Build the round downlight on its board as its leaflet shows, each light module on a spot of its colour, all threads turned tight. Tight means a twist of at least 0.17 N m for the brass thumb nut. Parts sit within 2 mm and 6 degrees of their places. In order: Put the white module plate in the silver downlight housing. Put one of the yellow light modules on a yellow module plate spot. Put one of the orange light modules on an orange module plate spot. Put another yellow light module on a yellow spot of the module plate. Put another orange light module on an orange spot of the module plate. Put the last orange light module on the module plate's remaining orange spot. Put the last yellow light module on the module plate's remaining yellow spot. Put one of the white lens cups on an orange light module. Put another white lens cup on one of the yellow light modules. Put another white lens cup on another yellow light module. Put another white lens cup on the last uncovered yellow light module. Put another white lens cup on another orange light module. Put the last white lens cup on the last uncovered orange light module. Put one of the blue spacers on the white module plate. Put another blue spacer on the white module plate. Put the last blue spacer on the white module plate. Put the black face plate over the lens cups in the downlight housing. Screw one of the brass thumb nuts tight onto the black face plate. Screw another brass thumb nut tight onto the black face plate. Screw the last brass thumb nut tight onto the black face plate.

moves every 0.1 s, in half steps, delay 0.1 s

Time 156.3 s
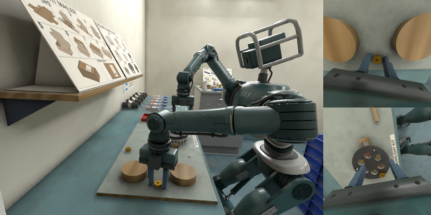C514 R528571462500600499600500491071e567483515 L499595365500600500595500469035e565526332

R507486599501472498535e525512596
R507488599500472500500e519534612
R505490600500474500500e515556622
R505494600501474498500e520564613
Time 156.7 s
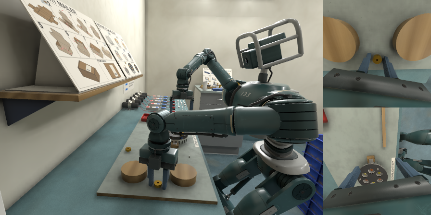C514 R530568484500600499599500512107e572486537 L499595365500600500595500469035e565526331

R505496600503472500500e528566599
R505496597503472500500e538556584
R505498592500474500500e540554572
R504502581500478500500e535552560
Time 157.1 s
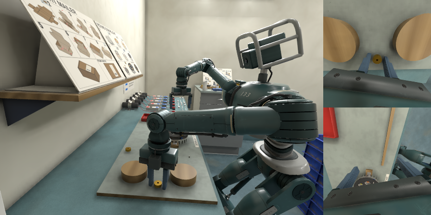C514 R530566505500600499595500533110e578500560 L499595365500600500595501469035e565526331

R504506568501482498500e530542542
R503508548501486498500
R502508531502492501500
R500506516502496501500
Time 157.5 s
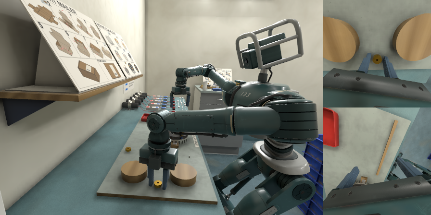C514 R531568518500600499590500544110e585509570 L499595365500600500595500469035e565526331

hold
hold
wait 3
R498502499
hold
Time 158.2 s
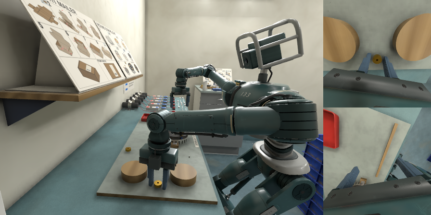C514 R531568520500600499589500545110e586510571 L499595365500600500595501469035e565526331

R498502499
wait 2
L500500500
L500496500498500499482
hold
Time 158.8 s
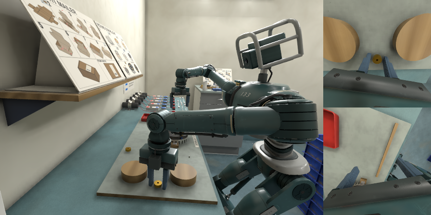C514 R531569519500600500589500545110e586510571 L499595365500600500595500469035e565526331

L500496500500500500500
L500498500
L499496502
L500486506500494500500
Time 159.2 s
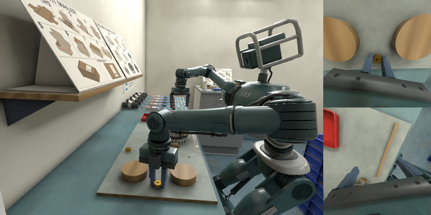C514 R531569519500600500589500545110e586510571 L499595365500600500595500469024e565526332

L501472514500488500504
L502464537500480500500
L502460558500472500500e484472521
L504464575500468500500e476468530
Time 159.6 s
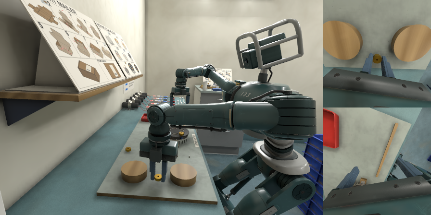C514 R531569519500600500589500545110e586510571 L500590369500600500597500478024e564524333

L504468586500464500500e471470536
L506474590500464500500e467474540
L506478593502464501500e469472545
L505482595502462501500
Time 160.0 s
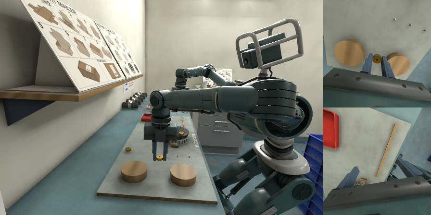C514 R531569519500600500589500545110e586510571 L501583387500600499600500503024e558517340

L506482593500462500500
L505484595500462500500
L505488592502462501500
L505490595502462501500e472476566
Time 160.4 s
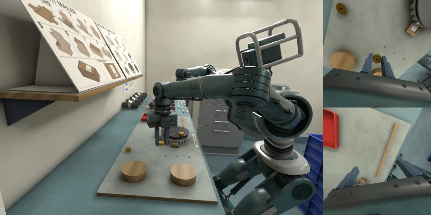C514 R531569519500600500589500545110e586510571 L502579408500600500595500531024e551512352

L506490593500464500500
L506490593500464500500
L505494595502462501500
L505496595502462501500
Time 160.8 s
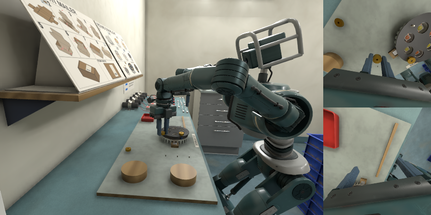C514 R531569519500600500589500545110e586510571 L503577428501600500583500556024e545508368

L506496590502464501500
L505498582500468500500e492492573
L505502571500472500500e495494567
L503506551502480501500
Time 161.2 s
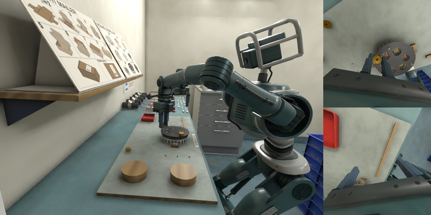C514 R531569519500600500589500545110e586510571 L505576450500600500562500578024e541506388

L501508533502486501500
L500508516500492500500
L500508506
hold
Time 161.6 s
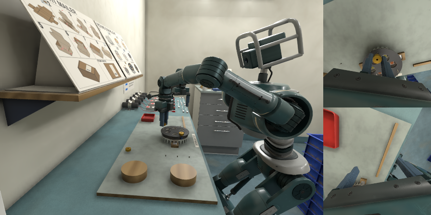C514 R531569519500600500589500545110e586510571 L505578456500600500555500584024e541507392

hold
hold
L498508499
L497516500
L497516500
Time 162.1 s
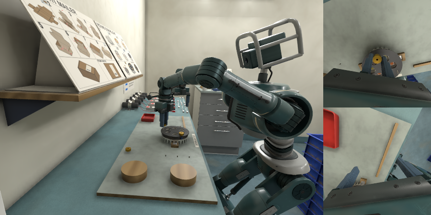C514 R531569519500600500589500545110e586510571 L505579456500600500555500584024e540508392

L500512500
L500514500
L500516500
L501516498500498500500
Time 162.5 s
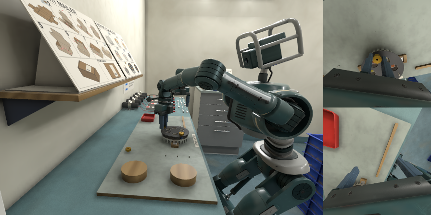C514 R531569519500600500589501545110e586510571 L505581456500600500555500584024e540508392

hold
hold
L500500500
L500500500500500500490
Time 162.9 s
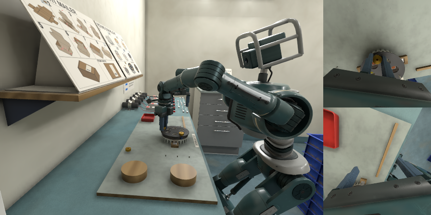C514 R531569519500600499589500545110e586510571 L505583456500600500554500584024e539509392

hold
L500500500500508500500
L500500500500542500500
L500500500498580499500
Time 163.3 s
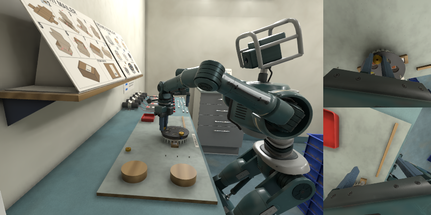C514 R531569519500600499589500545110e586510571 L505583456500600500560500580024e539509392

L500500500498596499500
L500500500500600500500
L500500500500600500500e495514493
L498502499500600500500
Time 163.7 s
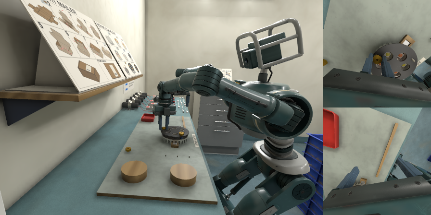C514 R531569519500600499589500545110e586510571 L505583456500600500598500521024e538513390

L498502499498600499500
L498502499498600499500
L498502499500600500500
L498502499500600500500e497510495
